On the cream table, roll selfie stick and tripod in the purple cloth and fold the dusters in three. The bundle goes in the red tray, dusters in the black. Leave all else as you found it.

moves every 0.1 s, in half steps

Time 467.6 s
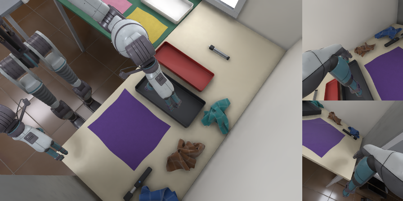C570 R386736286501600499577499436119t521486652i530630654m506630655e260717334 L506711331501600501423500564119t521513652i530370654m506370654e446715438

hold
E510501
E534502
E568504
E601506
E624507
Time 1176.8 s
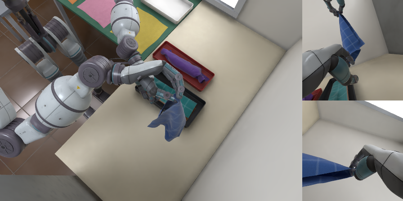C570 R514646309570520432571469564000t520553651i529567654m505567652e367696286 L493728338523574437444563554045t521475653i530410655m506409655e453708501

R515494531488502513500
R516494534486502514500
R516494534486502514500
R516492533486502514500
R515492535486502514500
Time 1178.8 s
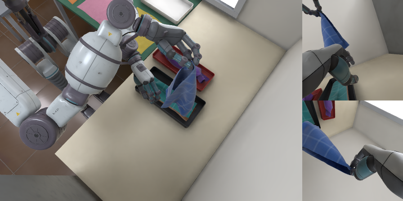C570 R526642334558514420573534559000t519553651i529567654m506567653e407671290 L493728338523574437444563554045t521475653i530410655m506409655e453708501

R507498513493500509500
hold
hold
hold
hold
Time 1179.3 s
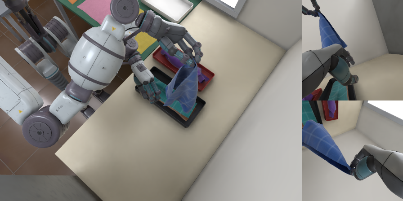C570 R527642336558514419572539558000t519553651i529567654m506567653e410669291 L493728338523574437444563554045t521475653i530410655m506409655e453708501

hold
hold
hold
hold
hold
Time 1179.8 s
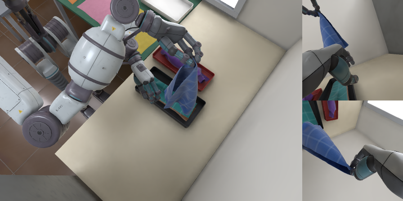C570 R527642336558514420572539558000t519553651i529567654m506567653e410669291 L493728338523574437444563554045t521475653i530410655m506409655e453708501

hold
hold
hold
hold
hold
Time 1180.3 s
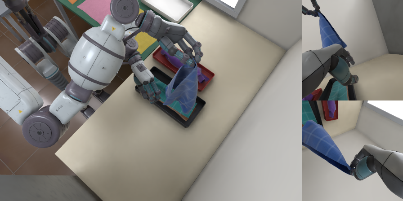C570 R527642336558514420572539558000t519553651i529567654m506567653e410669291 L493728338523574437444563554045t521475653i530410655m506409655e453708501

hold
hold
hold
hold
hold
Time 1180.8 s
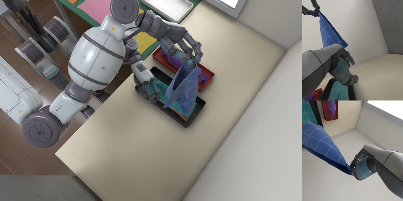C570 R527642336558514420572539558000t519553651i529567654m506567653e410669291 L493728338523574437444563554045t521475653i530410655m506409655e453708501

hold
hold
hold
hold
hold
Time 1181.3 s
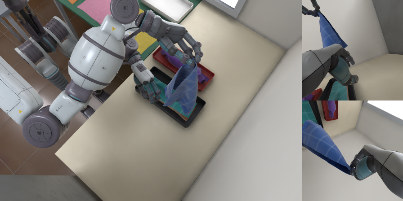C570 R527642336558514420572539558000t519553651i529567654m506567653e410669291 L493728338523574437444563554045t521475653i530410655m506409655e453708501

hold
hold
hold
hold
hold
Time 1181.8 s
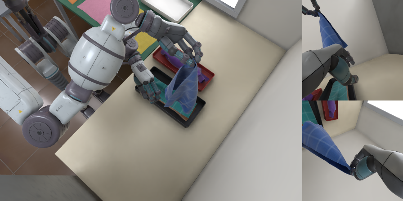C570 R527642336558514420572539558000t519553651i529567654m506567653e410669291 L493728338523574437444563554045t521475653i530410655m506409655e453708501

hold
hold
hold
hold
hold
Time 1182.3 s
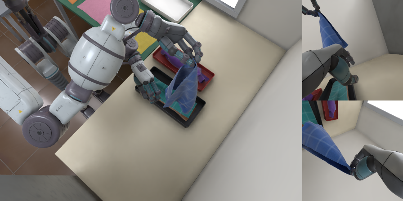C570 R527642336558514420572539558000t519553651i529567654m506567653e410669291 L493728338523574437444563554045t521475653i530410655m506409655e453708501

hold
hold
hold
hold
hold
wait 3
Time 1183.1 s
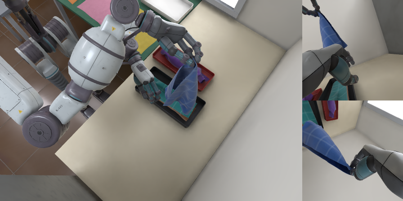C570 R527642336558514420572539558000t519553651i529567654m506567653e410669291 L493728338523574437444563554045t521475653i530410655m506409655e453708501

R502498499501502497500 L501498502498496501500
R504498499503504497500 L501496502494494500500
R506498498505506496500 L501492502491490499500
R506496500506506494500 L503488503489486500500
R508496499506506494500 L503486503487484500500
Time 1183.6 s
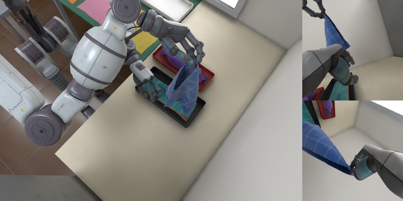C570 R528641336555515418575533557000t519553651i529567654m506567653e411670292 L494726338528570434440566545045t521475653i530410655m506409655e444713499

R508496497506506494500 L504488505487484500500
R509496495506506494500 L504490505487486500500
R508498497508506493500 L503488503487486500500t500499500i500501500e431530478
R508498497508506493500 L503488503487484500500m500501500e429530472
R508496497508506493500 L503488503487484500500e424528470
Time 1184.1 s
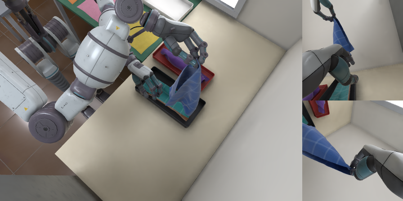C570 R530641334551518416580525555000t520553651i529567654m506567653e412673295 L495723339536563431434570529044t522474653i530410655m506410655e427720494

R508494497506506492500 L505488502487484498500
R508494497506506492500 L503488503489484498500i500501500
R508500497506508494500 L503492503489484500500
R509496497508508493500 L503488503487486500500
R510496499508506493500 L505488502487486500500e433514460
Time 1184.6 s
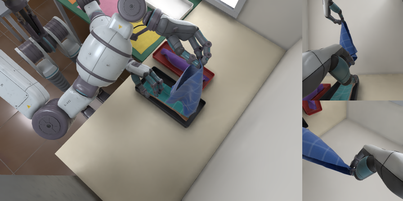C570 R532639334548520414585517551000t520553651i529567654m506567653e413674298 L497720340545555430432572513043t522474653i530411655m506410655e407726485

R509496497508506493500 L503490503487484500500e441512464
R508494497506506494500 L503488503487484500500t500499500m500501500e449510463
R508498497506506494500 L503490503487484500500e454508465
R508496497506506494500 L505486502487486500500e461506467
R508494497508506493500 L504486501487486500500e465504468
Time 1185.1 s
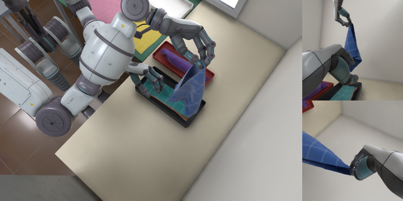C570 R534638333544523413588509547000t520553651i529567654m506567653e415675301 L498716341554548431431572497041t522473653i530411655m506411654e395728477

R508498497508506493500 L503490503489484500500e474504473
R508496497508506493500 L503488501489484498500e481504477
R509498497506508494500 L503490503487486498500e490504478
R509494497506508492500 L506486500487486498500t500499500i500501500m500501500e497504480
R509498497506508492500 L508486499487486498500t500497500i500503500e506504481
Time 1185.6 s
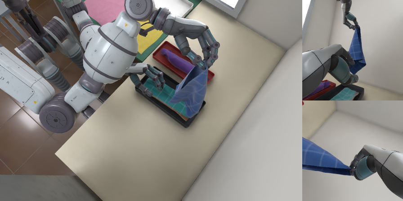C570 R536638332540526412591500542000t520553651i529567654m506567653e416677304 L499713341563540434433572480040t522473653i530412655m506412654e391729471

R508498497506506492500 L510482499489486498500t500499500i500501500e512504481
R508500499506506494500 L508484499489486498500e516504484
R508500497506508494500 L508486499488486496500e517504483
R508498499506508492500 L508484499488486496500e519504483
R509500497506508492500 L510484499488486496500e521504482
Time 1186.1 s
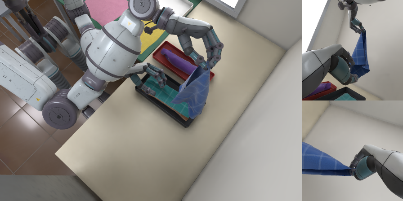C570 R538637331536529411593492536000t520553651i529567654m506567653e418678308 L502708341572531438439570464039t522472653i530413655m506412654e395730467

R509498497506506492500 L508484499487486498500e521504482
R508496497506506492500 L508484499486486496500e522504479
R508500497506508494500e508498506 L508484499488486496500t500499500m500501500e522504479
R508500497504508494500e510490499 L508486497489486498500e522504477
R509496497504508492500e510482492 L512482498489486498500e523504475
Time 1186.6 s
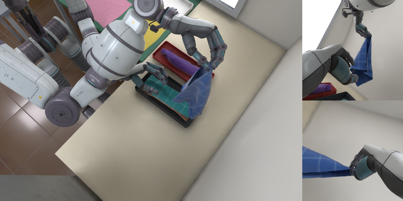C570 R540637331533531411594484529000t520553651i529567654m506567653e420678310 L504704341580522444446567450038t522471653i530413655m506413654e400731462

R509498495506508492500e508484493 L510484499488486496500i500501500e523504475
R507500495506508492500e508490499 L510484499488486496500e523502475
R508498497506506494500 L508484499486486496500e525502474
R508496499506506494500e508492506 L509482497487486498500e526502472
R509496497506508494500e508486499 L509484497489486498500e524502470
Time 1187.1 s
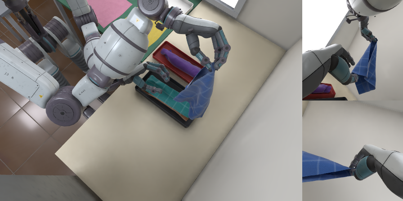C570 R541637330529533410595478523000t520553651i529567654m506567653e421675310 L507700341586514451454563437037t522471653i530414655m506413654e406732455

R509498495506508492500e509482495 L509484497489486498500t499499500m500501500e524500470
R508498497506508492500e508482493 L510484499488488496500e524500470
R508500497506506492500e508482493 L509484497488488496500e525500470
R508498497506506494500e510482492 L508486499489486498500t500499500i500501500e525500470
R508496497506506494500e510480492 L508484499489488498500e529498475
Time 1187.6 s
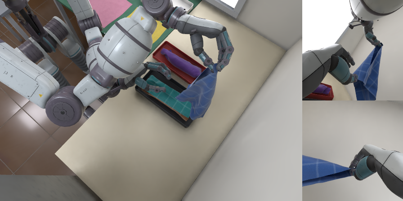C570 R543636329526536410594470515000t520553651i529567654m506567653e424671308 L510695341592506461464556425036t521470653i530414655m506414654e413732448

R506498498505504496500e507480491 L506490498493492498500e526498482
L504496499496496499500e516498492
hold
hold
hold
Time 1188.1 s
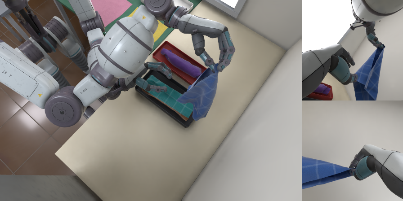C570 R544636329525538411594468513000t520553651i529567654m506567653e425668307 L510694341593505463467554423035t521470653i530414655m506414654e416731446

hold
hold
hold
R500500500500502500500
hold
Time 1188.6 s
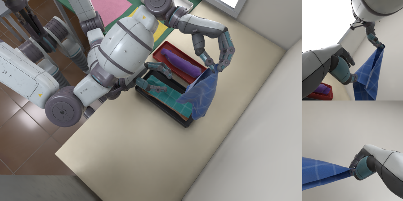C570 R544636329524538411594468512000t520553651i529567654m506567653e425668307 L510694341593505463467554423035t521470653i530414655m506414654e416731446

hold
hold
hold
hold
hold
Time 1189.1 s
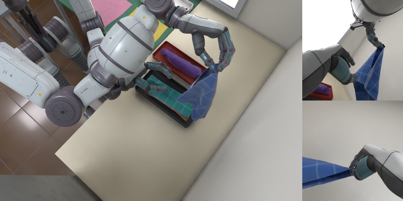C570 R544636329524538411594468512000t520553651i529567654m506567653e425668308 L510694341593505463467554423035t521470653i530414655m506414654e416731446

hold
hold
hold
hold
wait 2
L503490497499498498500e515498495
